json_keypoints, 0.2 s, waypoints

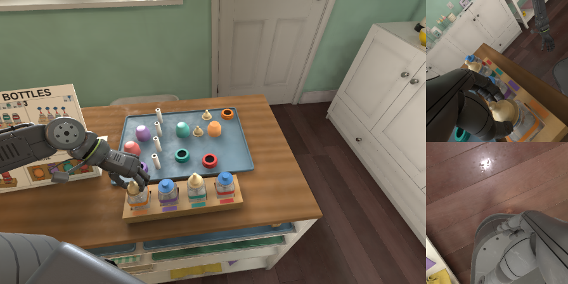R 181 -242 402, 47 68 -56, -40 -40 -83, 81, tips 13 -10 103, 18 89 104, 3 90 105, -11 90 102, -24 88 86. L 306 330 880, -2 -3 -100, -35 94 -2, 31, tips 12 -18 105, 21 -61 106, 6 -61 105, -8 -35 48, -18 -34 43. Base. Head 22 48. Camera 124 31 1366, 62 25 -74, 38 -93 0
{"right": {"points": [124.6, -323.7, 468.9, 201.1, -221.5, 443.6, 161.0, -261.5, 360.5], "thumb": [12.6, -10.4, 103.3], "index": [17.7, 89.0, 104.3], "middle": [3.3, 89.6, 105.3], "ring": [-10.5, 89.9, 102.2], "little": [-23.7, 87.9, 85.7]}, "left": {"points": [308.6, 333.9, 1000.3, 297.0, 354.2, 879.8, 314.6, 306.5, 880.9], "thumb": [12.3, -17.5, 104.6], "index": [20.5, -61.1, 105.6], "middle": [5.5, -60.9, 105.3], "ring": [-8.4, -34.7, 47.9], "little": [-18.3, -34.5, 43.2]}, "base": [0.0, 0.0, 0.000], "head": [0.386, 0.838]}

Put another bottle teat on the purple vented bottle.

{"right": {"thumb": [12.5, -10.3, 103.3], "index": [17.8, 89.0, 104.3]}, "left": {"points": [308.6, 333.9, 1000.3, 295.3, 358.9, 879.7, 316.3, 301.8, 881.0], "thumb": [12.4, -12.6, 104.6], "index": [19.6, -66.5, 105.6], "middle": [5.5, -65.6, 105.4], "ring": [-8.4, -34.2, 50.4], "little": [-18.3, -33.5, 45.7]}, "head": [0.388, 0.838]}
